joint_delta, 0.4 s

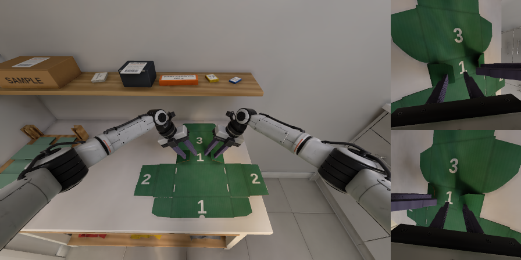R joints 62 21 -73 56 89 -68 26, 573 -77 809, 0 44 -90, 1 -90 -44, 43. L joints 62 15 -71 54 85 -67 30, 572 30 807, 0 -45 -89, 0 -89 45, 48. Torso joints 403. Base. Head 0 44. Camera 153 0 1376, 72 0 -69, 0 -100 0

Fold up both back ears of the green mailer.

R592517434588450410631519 L582505454573443386625514 B500500500
